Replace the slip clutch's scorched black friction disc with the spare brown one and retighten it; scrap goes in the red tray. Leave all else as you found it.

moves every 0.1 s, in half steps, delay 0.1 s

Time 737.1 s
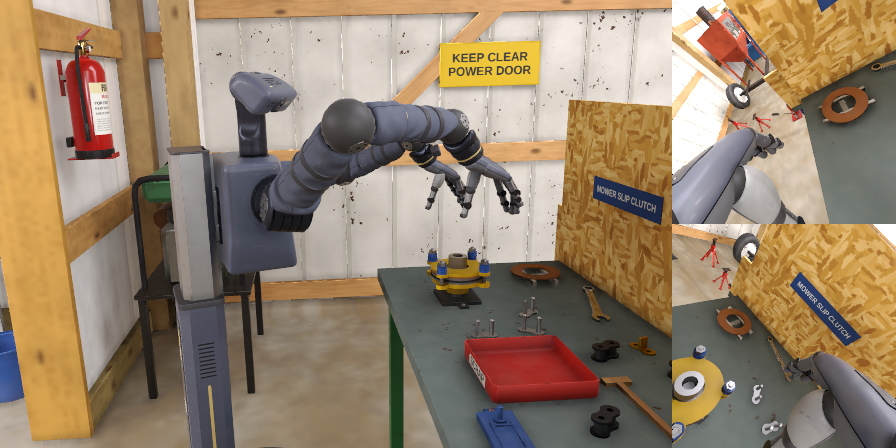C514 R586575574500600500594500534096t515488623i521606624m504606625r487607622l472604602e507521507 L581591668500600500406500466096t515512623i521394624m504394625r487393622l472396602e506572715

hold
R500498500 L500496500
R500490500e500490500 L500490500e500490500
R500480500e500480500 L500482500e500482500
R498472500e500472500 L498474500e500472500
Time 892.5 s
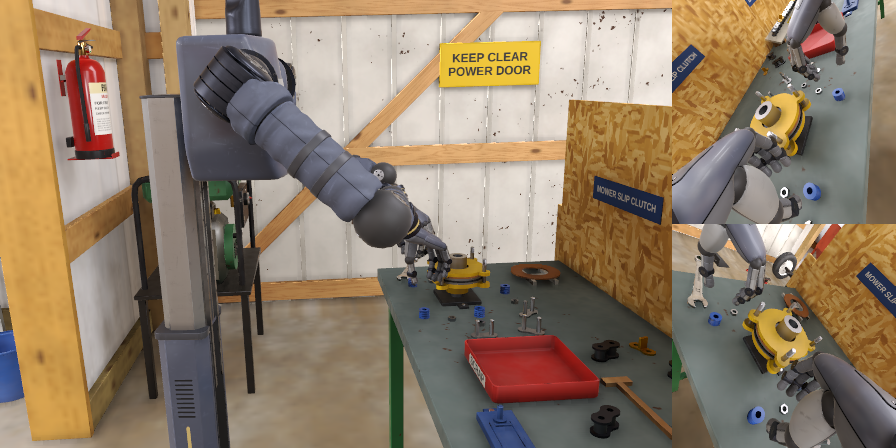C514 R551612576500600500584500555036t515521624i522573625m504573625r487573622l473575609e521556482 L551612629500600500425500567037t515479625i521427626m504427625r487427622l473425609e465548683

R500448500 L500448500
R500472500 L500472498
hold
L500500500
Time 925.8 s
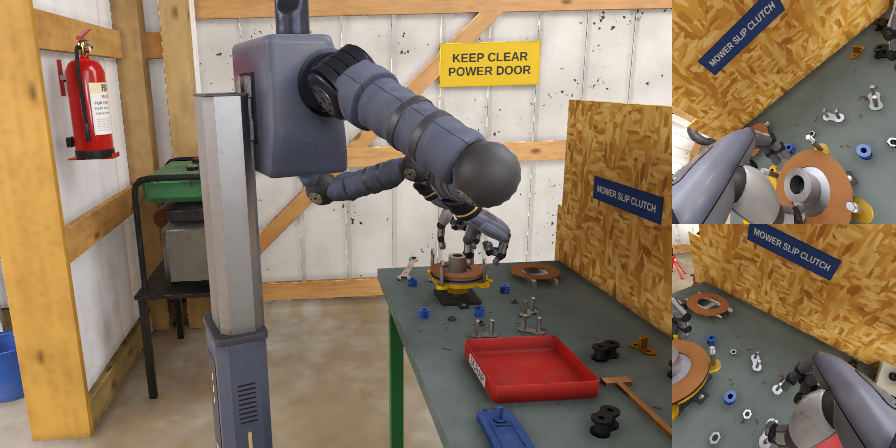C514 R580598553494597525600504507026t515518625i515575625m506543574r490540566l479540559e556536459 L576603604500600500400500494060t515491625i524416626m506416625r490460567l478461560e491574653

L498532502t500493500i500504500m500504500r500500498l501500498
L498538502t500498500i500501500m500501500r500500499l501500500
L500538502t500501500m500499500
L500534500m500498500r500500501
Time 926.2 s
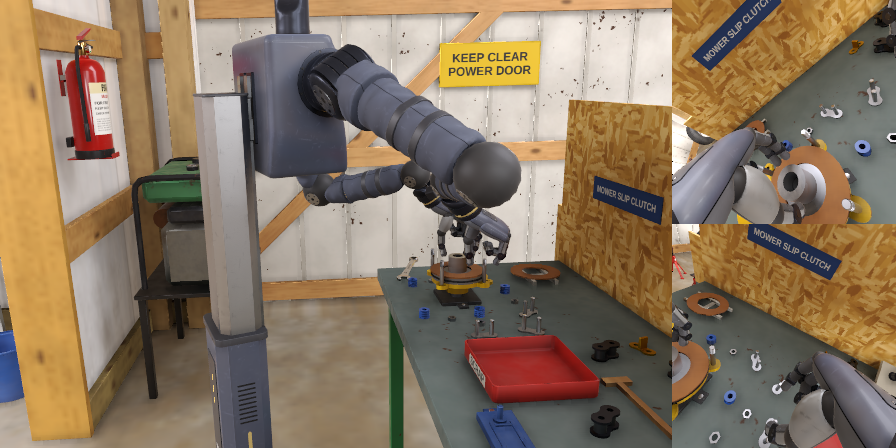C514 R580598553494597525600504507026t515518625i515575625m506543574r490540566l479540559e556536459 L576609604500600500400500494054t515487625i524418626m506418625r490460565l479461559e489575652

L500530498
L500518498
hold
hold
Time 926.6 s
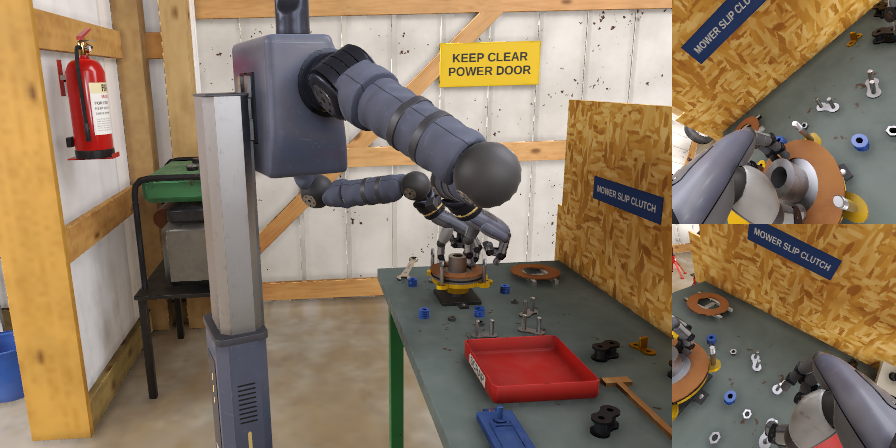C514 R580598553494597525600504507026t515518625i515575625m506543574r490540566l479540559e556536459 L576615604500600500400500494058t515489625i524417626m506417625r490460566l479461560e488576651

Lt500496500i500504500m500504500
Lt500488500i500512500m500512500
Li500512500m500512500
Lt500489500i500512500m500512500
Lt500500499i500502500m500501500
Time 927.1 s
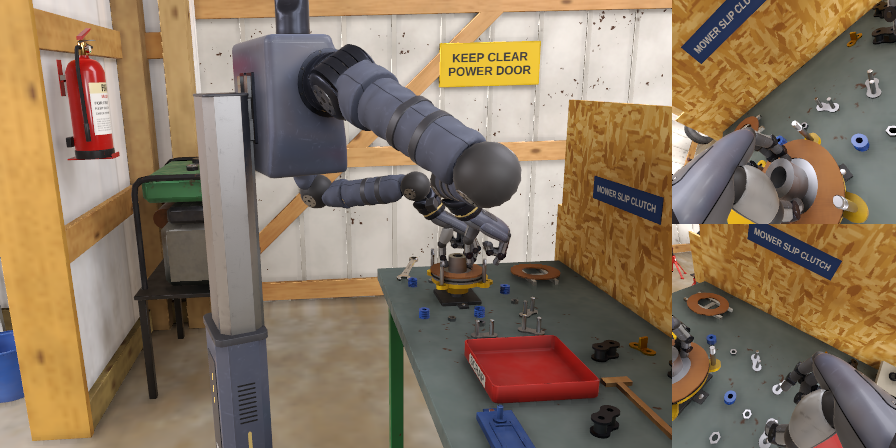C514 R580598553494597525600504508026t515518625i515575625m506543574r490540566l479540559e556536459 L576615604500600500400500494044t515483625i524424626m506424625r490460566l479461560e487576651

Lt501488497i499506498m500505498r500500498l500500499
Lt502475493i498511497m499510496r500500497l500500497
Lt503468491i498516496m499515495
Lt502470491r500500497l501500497
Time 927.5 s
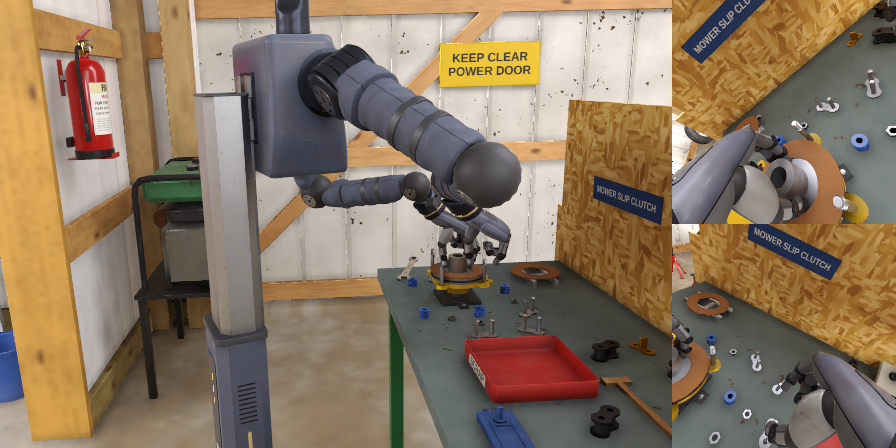C514 R580598553494597525600504508026t515518625i515575625m506543574r490540566l479540559e556536459 L576615604500600500400500494038t515480624i524427625m506426625r490460564l479461558e487576651

Lt501477494i499513497m500513496r500500497
Lt501479495m500512497l501499498
Lr500500497l500500498
Lt501477494m500512496l500500498
L500498500t501478494r500499497l500500498
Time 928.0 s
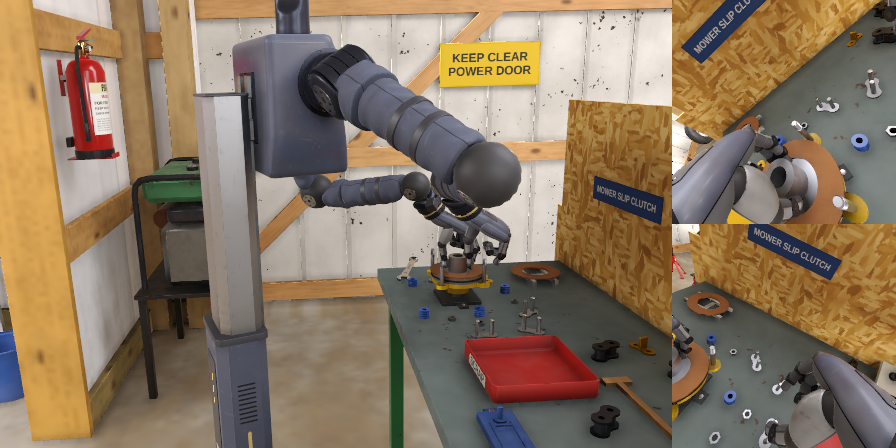C514 R580598553494597525600504508026t515518625i515575625m506543574r490540566l479540559e556536459 L576615604500600500400500494038t516480624i524427625m506426625r490460561l479460555e487576651

L500490500t501477494l500499498
L500482500t501473493i498515497m500514496r500499498l500499498
L500468500t501470491i498516496m500515495
L500452500t502469490i498517496m499516494r499499499l500499499
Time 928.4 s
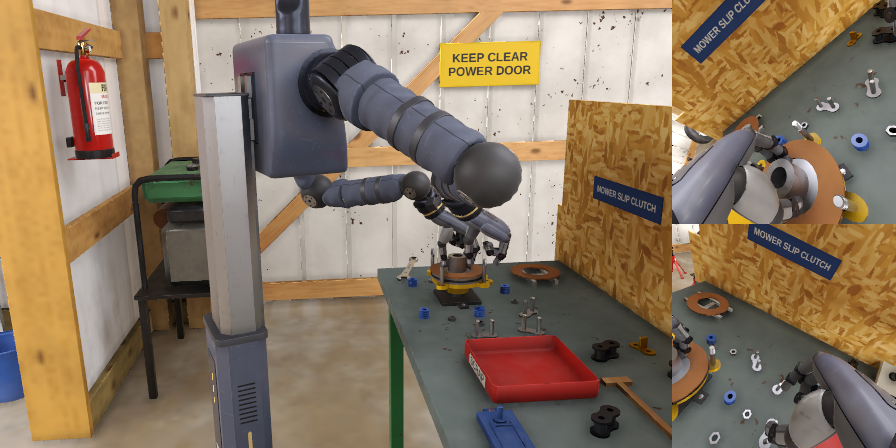C514 R580598553494597525600504507026t515518625i515575625m506543574r490540566l479540559e556536459 L576614604500600500400500494038t515480624i524427625m506426625r490459558l479459552e488576651

L500438500r499499499e517488511
L500436500l500499499e519488510
L500444500e518492507
L498454500r500498499e515494503
